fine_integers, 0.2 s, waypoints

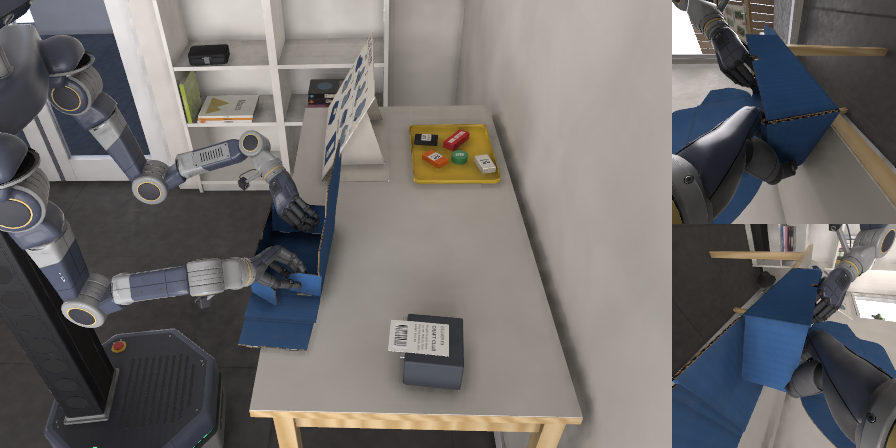R 555 -173 841, 78 -9 -61, 14 99 3, 0, tips 14 40 123, 21 52 126, 3 52 124, -13 51 122, -28 49 109. L 600 39 838, 73 -13 -67, 17 98 0, 34, tips 15 -22 124, 20 -70 125, 4 -72 125, -13 -72 121, -27 -74 110. Base. Camera 600 -1073 1768, 4 76 -65, 99 -10 -5
55493,-17260,84062,1711,22236,-469,0,1398,3995,12334,2074,5170,12592,320,5153,12443,-1287,5065,12181,-2765,4879,10923,59977,3935,83814,2020,22971,-912,3449,1474,-2159,12371,2050,-7044,12535,406,-7173,12521,-1269,-7217,12148,-2717,-7363,10955,0,0,0

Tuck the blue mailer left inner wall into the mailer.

55523,-17245,83232,1746,22171,-408,51,1795,7262,10546,1879,2844,11435,419,4462,12106,-1195,4605,11977,-2755,4842,10920,60062,3942,83554,2006,22956,-895,3164,1478,-2058,12376,2050,-7144,12535,406,-6073,12522,-1269,-6117,12148,-2717,-6363,10955,0,2,2
